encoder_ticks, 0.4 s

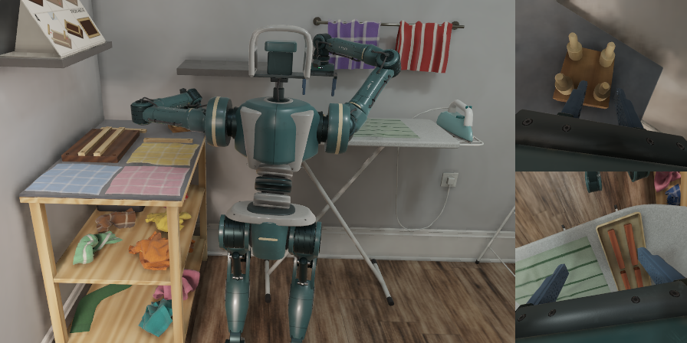R joints 143 35 -111 97 -47 97 -123, 389 -150 251, 0 0 -100, 0 100 0, 110. L joints 85 78 -85 108 -131 69 65, 532 463 51, 62 34 -71, 47 -88 -1, 43. Torso joints 244. Base. Camera -1487 -74 660, 92 8 -39, 10 -99 3
3680,2441,780,3151,1518,3153,646,110,3018,2934,1085,3281,560,2838,2793,43,244,0,0,2048

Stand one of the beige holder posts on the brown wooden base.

3680,2441,780,3151,1518,3153,646,110,3013,2929,1083,3272,556,2829,2793,43,244,0,0,2048
